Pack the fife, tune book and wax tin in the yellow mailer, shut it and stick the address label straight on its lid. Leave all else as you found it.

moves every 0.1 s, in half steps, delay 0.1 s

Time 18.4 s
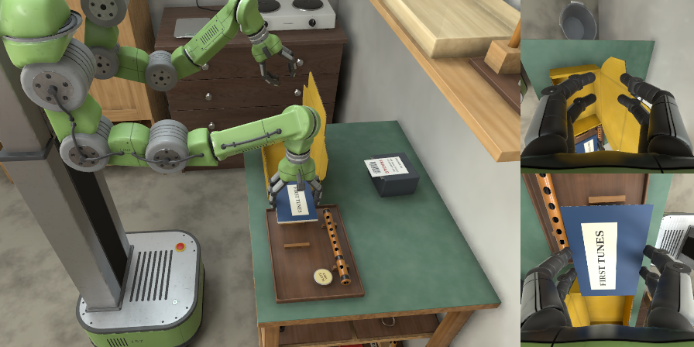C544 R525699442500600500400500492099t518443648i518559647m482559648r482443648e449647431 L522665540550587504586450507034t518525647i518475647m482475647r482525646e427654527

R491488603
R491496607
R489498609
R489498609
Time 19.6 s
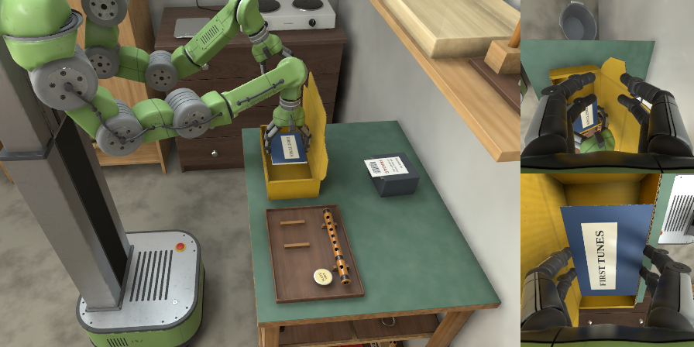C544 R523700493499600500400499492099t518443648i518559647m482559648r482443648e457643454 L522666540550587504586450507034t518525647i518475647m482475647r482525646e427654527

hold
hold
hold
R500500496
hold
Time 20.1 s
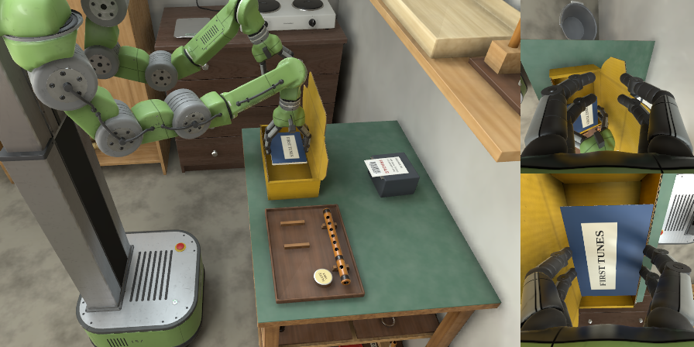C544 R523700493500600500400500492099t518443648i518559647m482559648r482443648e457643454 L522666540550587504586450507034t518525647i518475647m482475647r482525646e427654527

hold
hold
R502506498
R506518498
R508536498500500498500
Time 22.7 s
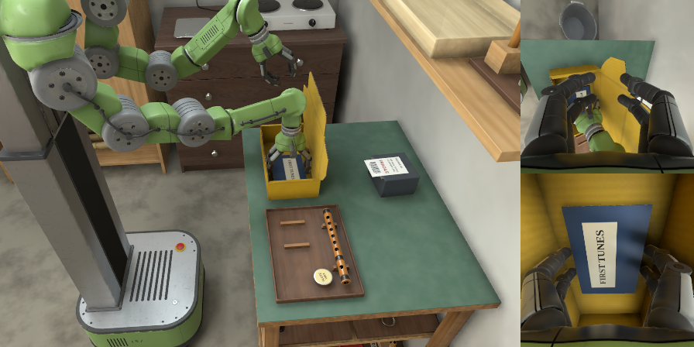C544 R526723492500600500400500492105t518440647i518561647m482561648r482440648e459650454 L522666540550587504586450507034t518525647i518475647m482475647r482525646e427654527

R496472498t500511499i500490499m500493498r500507498
R496444498t500498500i500501500m500490499r500510499
R496420496t500493500m500488500r500512500
R493414480m500488500r500513500
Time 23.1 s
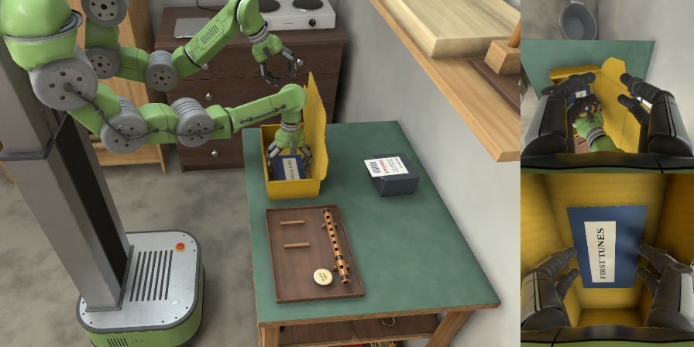C544 R525715492501600500400501492096t518445647i518557647m482552646r482449646e457648453 L522666540550587504586450507034t518525647i518475647m482475647r482525646e427654527

R490416462m500488500r500512500
R491434434m500488500r500512500
R492454412500500498500m500488500r500512500
R499474396500500492500m500488500r500512500
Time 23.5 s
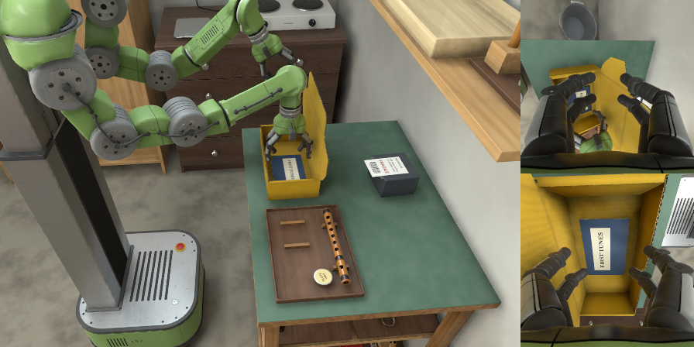C544 R524701485501600501400501492104t518440646i518560647m482539647r482462646e455646449 L522666540550587504586450507034t518525647i518475647m482475647r482525646e427654527

R504486390499500488500t500509501i500495501m500497500r500503500
R510494387499500486500t500519500i500482501m500488497r500511497e467514450 Le502502500
R512498389499500484500t500510500i500496500m500496500r500504500
R512500389499500484500t500508499i500496499m500497500
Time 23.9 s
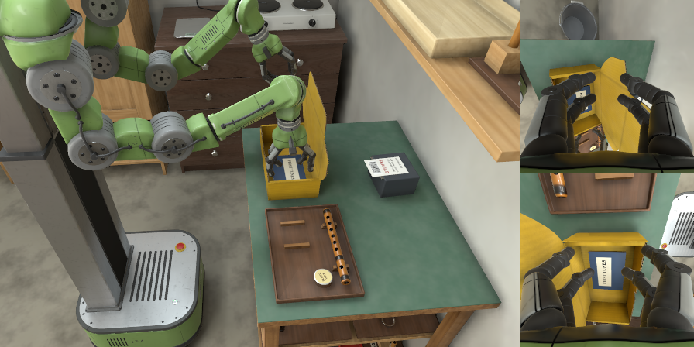C544 R525697463510600501401510492088t518449647i518554647m482529646r482472646e447650438 L522665540550587504586450507034t518525647i518475647m482475647r482525646e427654527

R512502389499500484500t500509500i500495499
R519500393501502486500t500512500i500490500m500500501
R527504399499502488500t500512500i500488500
R543508406500500492500t500512500i500488500
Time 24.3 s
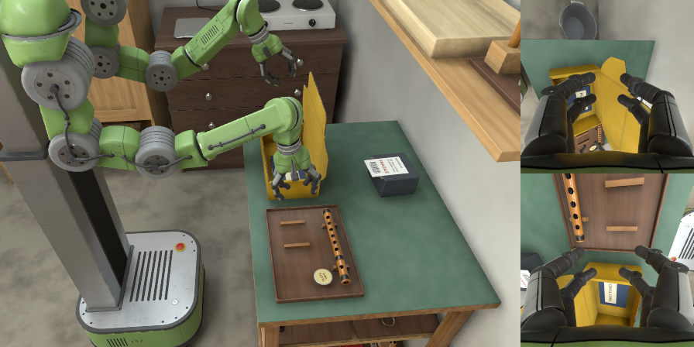C544 R529698441521598502402521492067t518462647i518546647m482526646r482475646e441654429 L522666540550587504586450507034t518525647i518475647m482475647r482525646e427654527

R558512413t500505500i500488500
R566514419t500505500i500488500
R564514427t500505499i500494499m500493498r500507499
R551508441t500512497i500488497m500484495r500516496
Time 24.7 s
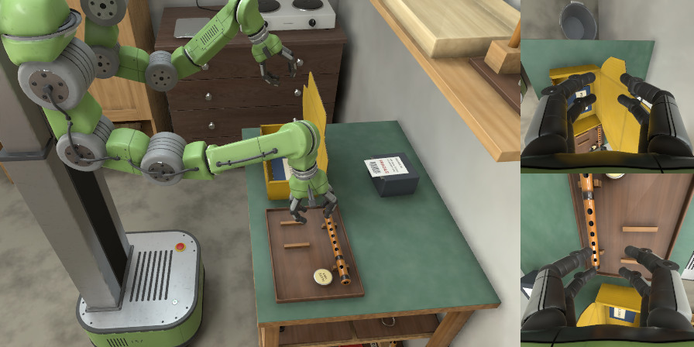C544 R540700422523597502403523492043t518472647i518531647m482526647r482475646e449653423 L522666540550586504586450507034t518525647i518475647m482475647r482525646e427654527

R534504460t500500501i500497500m500501500r500498500
R515500481t500496501
hold
Rt500498500r500496501
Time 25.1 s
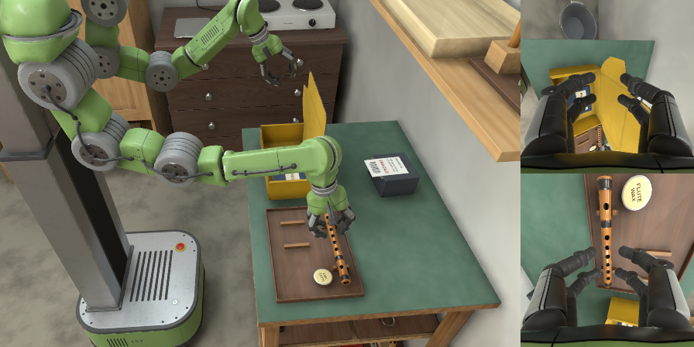C544 R548702413523597502403523492033t518476647i518525646m482522646r482478646e457650419 L522666539550587504586450507034t518525647i518475647m482475647r482525646e427654527

hold
R498500500500500498500
R498500500
R500504500
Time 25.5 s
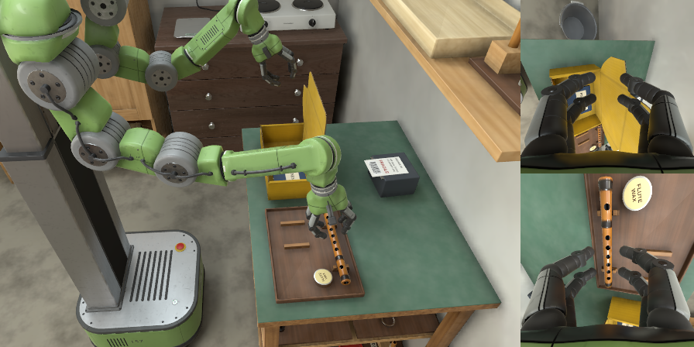C544 R548702413524597502403524492035t518474647i518526647m482525646r482474647e456650419 L522666540550587504586450507034t518525647i518475647m482475647r482525646e427654527

R502514502
R504530504
R508546506
R512552503
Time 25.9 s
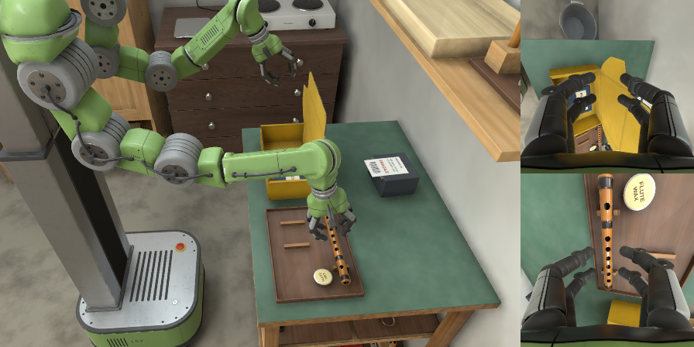C544 R549705413524597502403524492035t518474647i518526647m482525646r482474647e457651419 L522665540550586504586450507034t518525647i518475647m482475647r482525646e427654527

R512552503
R510544501
R506538502
R504530500
